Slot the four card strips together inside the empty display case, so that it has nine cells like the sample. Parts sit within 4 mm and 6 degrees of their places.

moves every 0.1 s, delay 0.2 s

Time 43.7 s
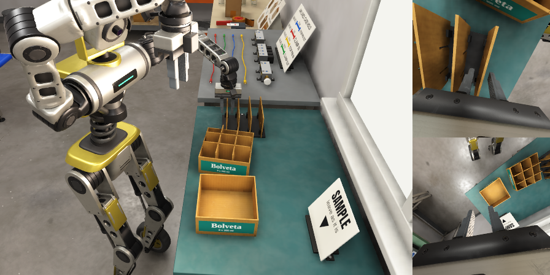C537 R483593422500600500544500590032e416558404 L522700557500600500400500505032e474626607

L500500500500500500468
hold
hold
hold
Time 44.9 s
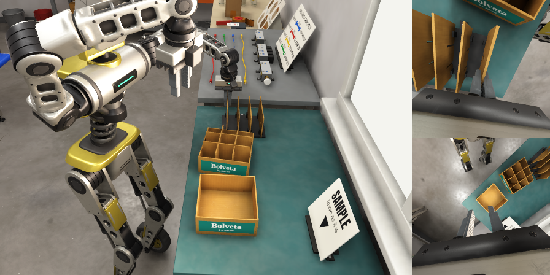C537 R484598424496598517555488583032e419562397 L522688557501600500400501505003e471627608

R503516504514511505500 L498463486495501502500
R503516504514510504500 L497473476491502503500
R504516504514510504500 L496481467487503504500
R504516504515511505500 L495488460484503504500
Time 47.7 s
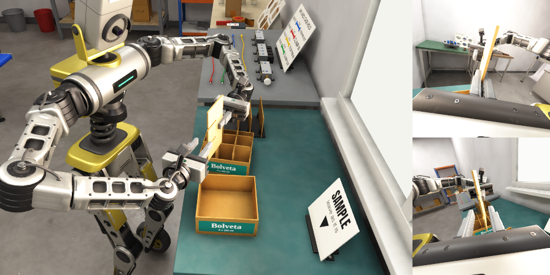C537 R498643431544500590590500456032e408618364 L507643450456501410410500544003e514631568

hold
hold
R503500505
R505500511
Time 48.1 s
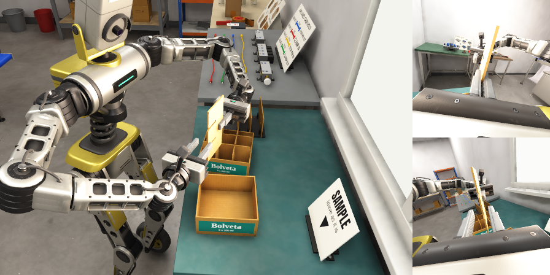C537 R498643431544500590590500456032e408618364 L507643450456500410410500544003e514631568

R508500516e512497502
R509500518
R510500520
R510500519
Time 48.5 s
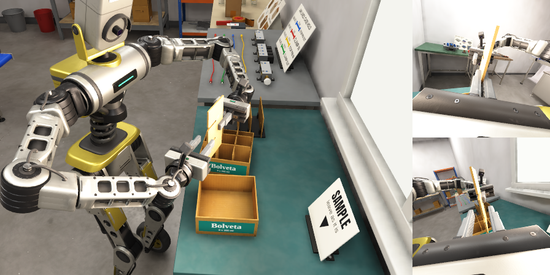C537 R500643435544500590590500456032e411618364 L507643450456500410410500544003e514631568

R508500516
R506500512
R503500507
hold
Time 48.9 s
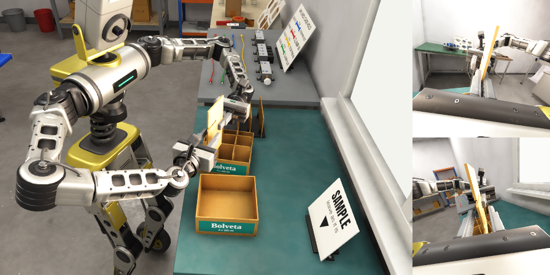C537 R504643443544500590590500456032e418619366 L507643450456500410410500544003e514632568

hold
hold
R500500499500500500468
hold
hold
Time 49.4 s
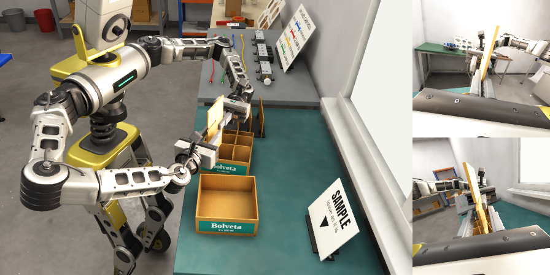C537 R505643445544500590590500456032e419619366 L507643450456500410410500544003e514632568

hold
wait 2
L499500500500500500529
hold
L500500500
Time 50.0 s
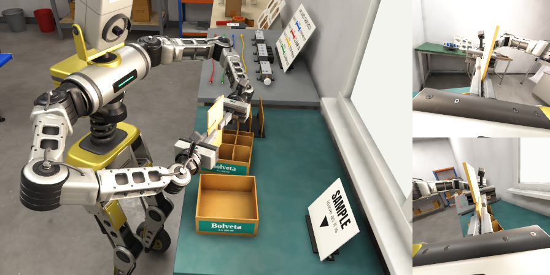C537 R505643444544500590590500456003e419619366 L507643450456500410410500544003e514632568

hold
R498500497 L502500502
R495500491 L504500507
R494501486498500501500 L506502514502500499500
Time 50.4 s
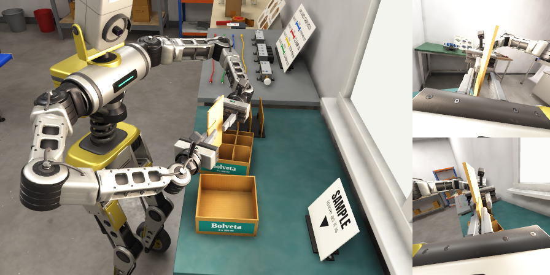C537 R504643444544500590590500456003e418619366 L507643450456500410410500544032e514632568

R495503484495500502500 L508504521504499499500
R498505487492499504500e498483501 L509507527508498498500
R503509493488498505500 L509511532512498497500
R508510497484499506500 L510513535515497496500
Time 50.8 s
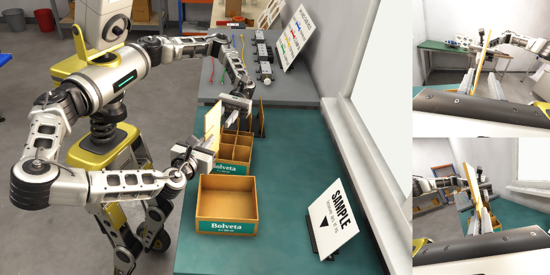C537 R502644438544507590590500456003e415615365 L511645459458506410409498542032e511628575

R510511498482499507500 L510515537517497495500
R510512499482499507500 L510515537517497495500
R511512499482499507500e518476512 L510515538518497496500e482486520
R511512500482499507500e518480512 L510515538518497496500e482489519
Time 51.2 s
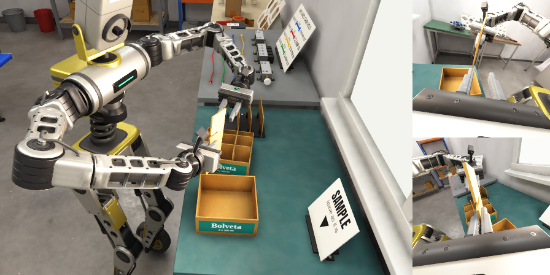C537 R506649437540533585591498459003e421604369 L515651474463530412407495537032e503622586

R510511499482499508500e518482513 L510515538518496495500e483494517
R510511499482498508500e519483515 L510516539518496495500
R510511498482498507500e520483517 L510515539517497495500
R510511498482499507500e520486517 L510515539517497495500
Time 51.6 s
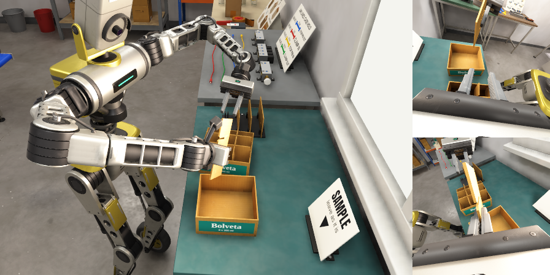C537 R511654436532559574592497462003e429596375 L519657491471555422405492530032e495619594

R510510498482499507500e520488518 L510515539518497496500
R509510498482499507500e522488521 L510514540518497496500
R510510498482498507500e522489522 L511513540518497495500
R510509498482498507500e523493522 L510513540518497495500
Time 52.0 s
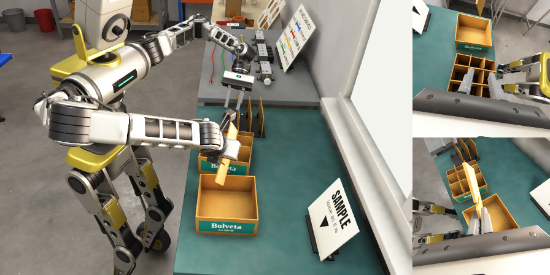C537 R515658436525578558593497464003e435591381 L523663507478573435403491524032e491619598

R509509497482499507500e522496523 L510513540517496495500
R509510497482499507500e522498524 L510514540517496495500
R509509497482499507500e523501525 L510513541518497496500
R510509497483498507500e523503526 L511512541518497496500
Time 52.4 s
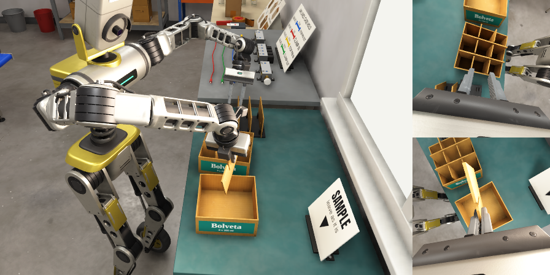C537 R519663434513594532594498467003e448588393 L528670527488590458401494515032e485621602

R509509497483498507500e522506526 L510512541518497495500
R508511497485499506500e519507524 L510513540517497495500
R506514498488499504500e517510519 L509514538516497496500
R504517498492499503500e512513510 L508515532514497496500
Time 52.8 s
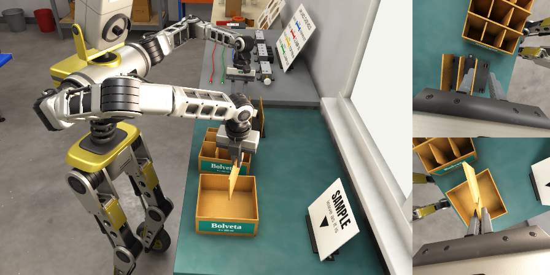C537 R523666433504599510595499470003e455590402 L532674542495598480401497510032e483622603

R502517499e507513502 L506518524511498497500
R501513500499500500500e504509500 L503520515507499498500
R500507500 L501519506
R500503500 L500514501
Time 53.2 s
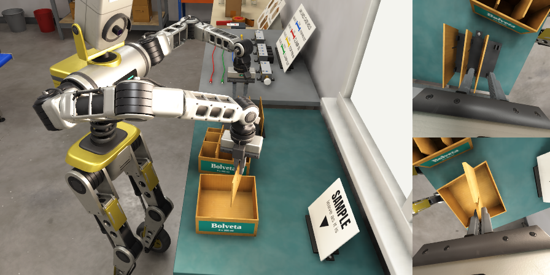C537 R524674432500600500596500470003e461596407 L535683556500600499400500506032e481623604

L500508500
hold
L500501500
hold
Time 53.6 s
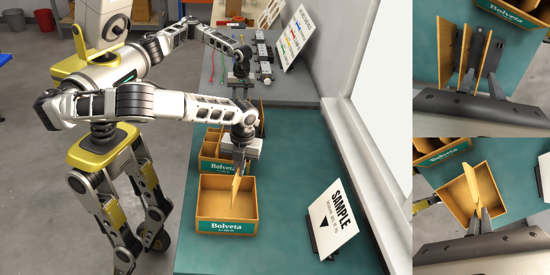C537 R524674432500600500596500470003e461596407 L535687556500600500400500506032e481623604

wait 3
R500505500 L500504500
R500510500 L500509500
R499514500 L500515500
R500516500 L500518500
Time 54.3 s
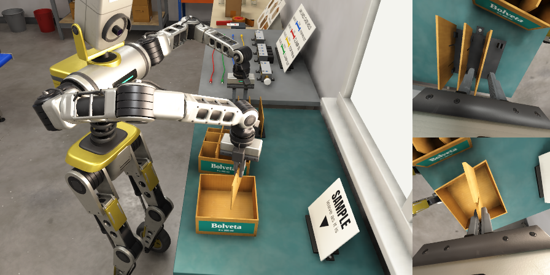C537 R524676432500600500596500470003e461596406 L535688556500600500400500506032e481623604

R500518500500499500500 L500519500
R500520500500497500500 L501518500
R500523500500494500500 L500516500
R500526500500491500500e504522496 L500512500
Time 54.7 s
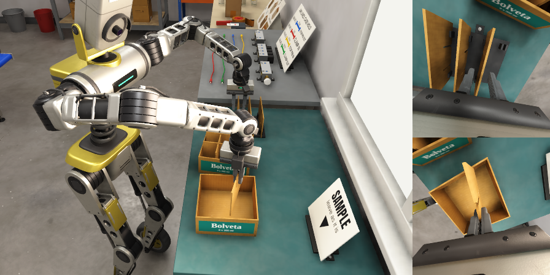C537 R524683432500600500596500472003e462600406 L535696556500600500400500506032e482623603

R500528500500488500500e503523496 L500506500
R500528499500488500500e502520498
R500523500500490500500
R500518500500493500500
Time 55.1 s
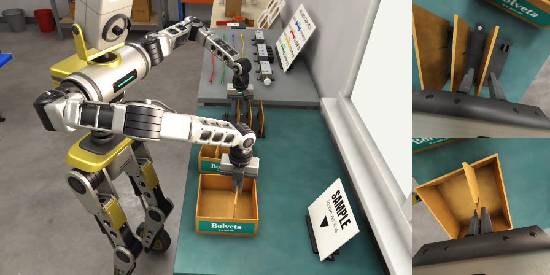C537 R524696432500600500599500488003e464610406 L535700556500600500400500506032e484623602

R500511500
R500506500
R500502500
R500501500
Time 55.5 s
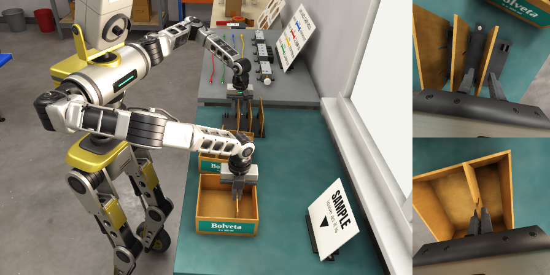C537 R524702432500600500600500494003e465614406 L535700556500600500400500506032e484623602

hold
hold
R500500500500500500510 L500500500500500500468
R500500500500500500506
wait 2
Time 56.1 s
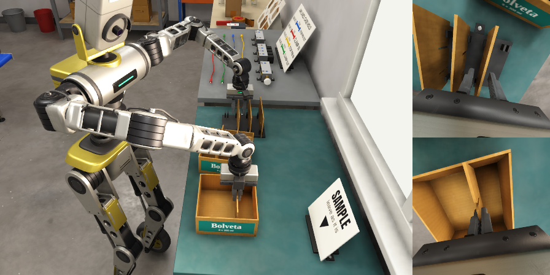C537 R524702432500600500600500494005e465614406 L535700556500600500400500506028e484623602

hold
hold
hold
hold
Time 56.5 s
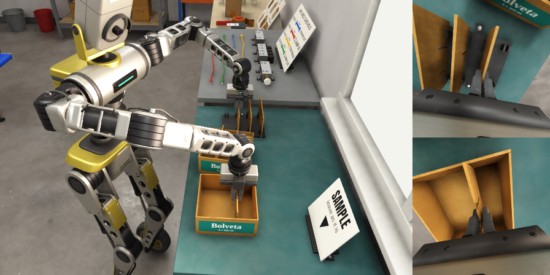C537 R524702432500600500600500494009e465614406 L535700556500600500400500506003e484623603

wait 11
R500500500500500500523
hold
hold
hold
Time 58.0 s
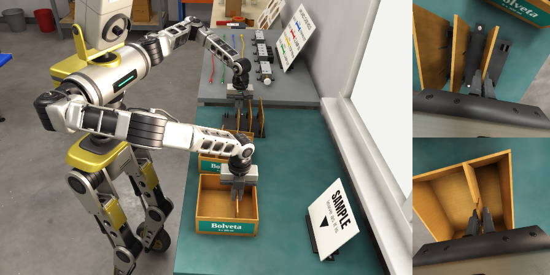C537 R524702432500600500600500494013e465614406 L535700556500600500400500506003e484623603

R500497500 L500497500
R500491500 L500491500
R500481500 L500481500
R500472500 L500472500
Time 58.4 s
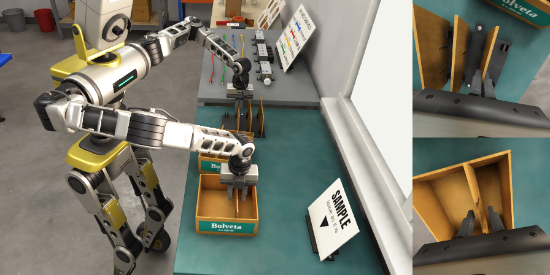C537 R524700432500600500600500494032e465613406 L535698556500600500400500506003e483623603

R499466500501500500500 L500464500
R498463501503500499500 L500456500
R496466500506501498500 L499454498500500501500
R494472500510502498500 L498456494498500501500
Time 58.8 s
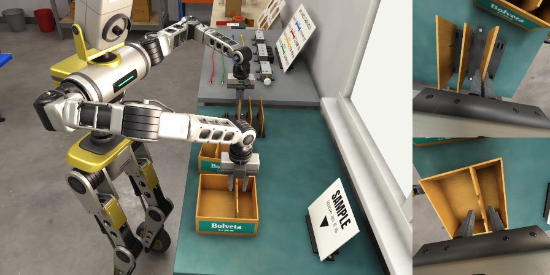C537 R524686432501600502600499494032e462605403 L535683556501600499400501505003e481623604

R492479501513503497500 L497463486495501502500
R491485501516504496500 L494473476491502503500
R490487501517504496500e477501472 L492482467487502504500
R490487501518503496500 L490488460484503504500
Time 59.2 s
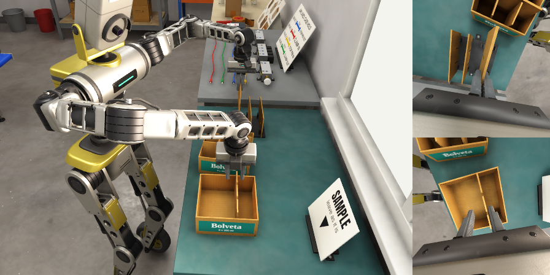C537 R521676433506598520599496489032e454602392 L533667550498600492400499507003e482622603

R490486502518503495500 L489492457483504505500
R489487501517503495500 L489493457483504505500
R489487501517504496500 L489492457482503505500
R490486501518504496500 L489492457482503505500
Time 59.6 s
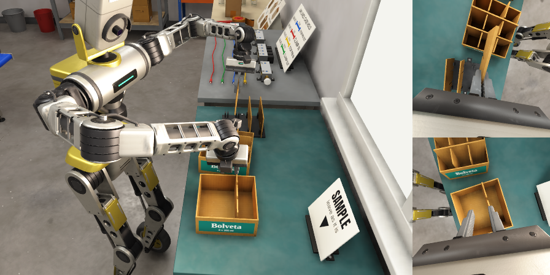C537 R516670433514588544598492483032e443605381 L529662532490594469401494513003e485620602

R490486500518503496500 L489491457482504504500
R490486500517503496500 L488491457482504504500
R490485500517503495500e488509492 L488491457482503505500e509495493
R490485500517503495500e475515487 L489491457482503505500e511494492
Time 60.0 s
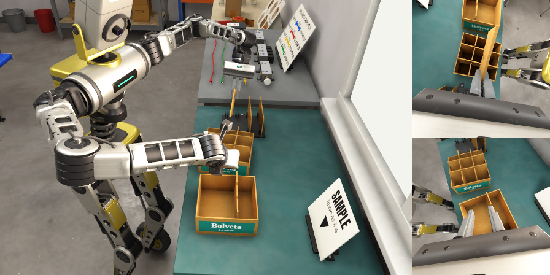C537 R512664433523573565597492476032e433612372 L524658513482582446402492520003e489620599

R490484499517504495500 L490490458482503504500e511494491
R489485499518504496500 L488491458482504504500e513498490
R490484499518504496500 L489490458482504504500
R490484499518503495500 L489490459482503505500
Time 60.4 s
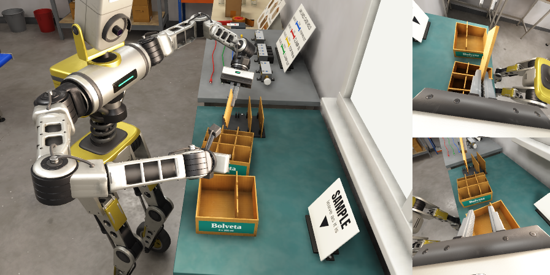C537 R508658433530555578595492469032e425617368 L520655497475566429404491526003e493617596

R490484498517503495500 L489490459482503505500
R489484498517503496500 L489490459482504505500
R489484498517504496500 L489489460482504504500
R490484498517504495500 L490489460482503504500
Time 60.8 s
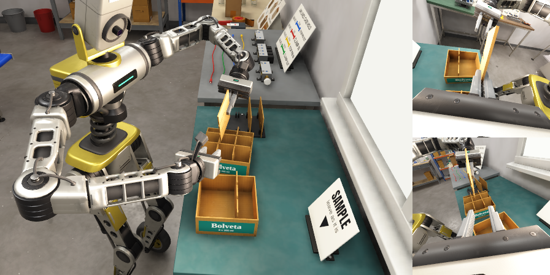C537 R503651432537531588593495462032e415625365 L515650479466543416406493534003e500618590

R491486498516503495500 L489490460483503505500
R492489498513502497500 L489490461483503505500e518519471
R494492498509501498500 L490490466484503504500
R497495499505501499500 L493492473487502503500
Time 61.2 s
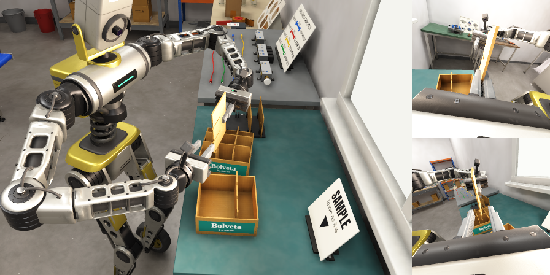C537 R499645431543507590590499457032e406632364 L510646461459518410409496541003e509624579

R499498500502500499500 L495495481491501502500
L497497490495501501500
R500500500500500500500 L499499496
hold
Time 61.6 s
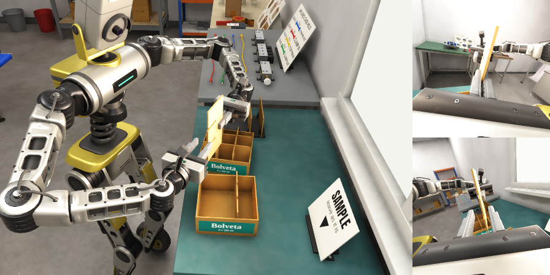C537 R498643431544500590590500456032e404634365 L507643450456500410410500544003e514633569

hold
hold
R502500505
R505500510
R508500515
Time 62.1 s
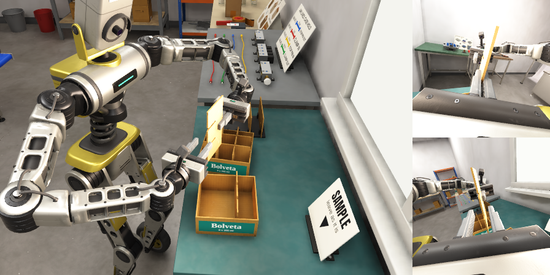C537 R498643431544500590590500456032e404634365 L507643450456500410410500544003e514633568

R509500518
R509501519
R509501519e514500502
R508500516
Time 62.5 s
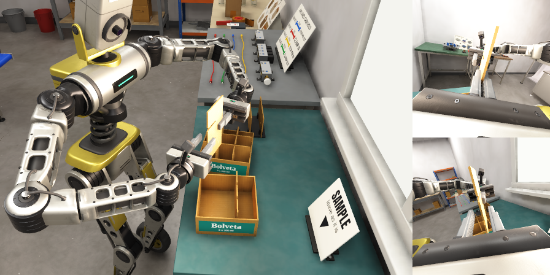C537 R501643438544500590590500456032e410636366 L507643450456500410410500544003e514633568

R506499511
R503500506
hold
hold
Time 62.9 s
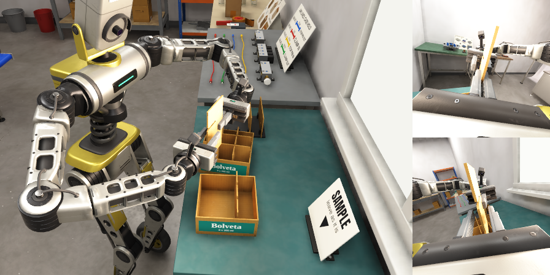C537 R504643444544500590590500456032e414636366 L507643450456500410410500544003e514633568

hold
R500500500500500500468
hold
hold
R500500500
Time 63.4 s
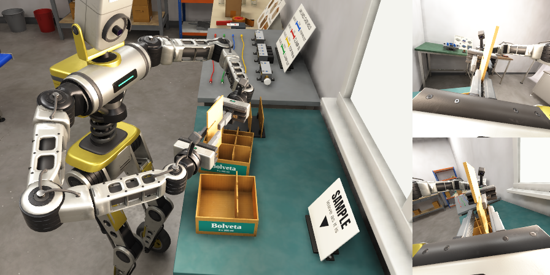C537 R504643444544500590590500456003e414636366 L507643450456500410410500544003e514633568

hold
hold
L500500500500500500529
hold
hold
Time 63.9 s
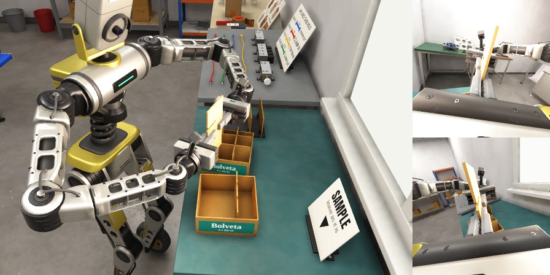C537 R504643444544500590590500456003e414636366 L507643450456500410410500544020e514633568

hold
R498500496 L501500502
R495500490 L503500507
R493501486499500501500 L506501514501499500500
